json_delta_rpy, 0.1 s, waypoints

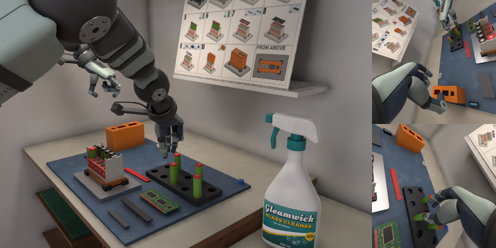R 566 -61 103, 1 0 -100, 81 59 1, 23, tips 12 21 105, 20 58 106, 5 57 105, -8 34 55. L 544 262 186, 0 0 -100, -70 71 0, 31, tips 12 -9 91, 13 -70 92, 5 -37 62, -8 -34 55. Base. Camera 192 -672 378, 55 79 -28, 81 -58 -2

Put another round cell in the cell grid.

{"right": {"position": {"x": 9.5, "y": -12.2, "z": -1.8}, "rotation": {"roll": -0.4, "pitch": 0.2, "yaw": 0.9}, "thumb": {"thumb_x": -0.2, "thumb_y": -0.1, "thumb_z": 0.0}, "index": {"index_x": 0.0, "index_y": 0.1, "index_z": 0.2}, "middle": {"middle_x": 0.0, "middle_y": 0.1, "middle_z": 0.0}, "ring": {"ring_x": 0.0, "ring_y": 0.1, "ring_z": -0.9}}, "left": {"position": {"x": 0.0, "y": -0.1, "z": 0.0}, "rotation": {"roll": 0.1, "pitch": -0.1, "yaw": 0.2}, "thumb": {"thumb_x": -0.1, "thumb_y": 0.1, "thumb_z": 0.0}, "index": {"index_x": -0.3, "index_y": -0.1, "index_z": 0.0}, "middle": {"middle_x": 0.0, "middle_y": 0.0, "middle_z": 0.1}, "ring": {"ring_x": 0.0, "ring_y": 0.0, "ring_z": 0.1}}}
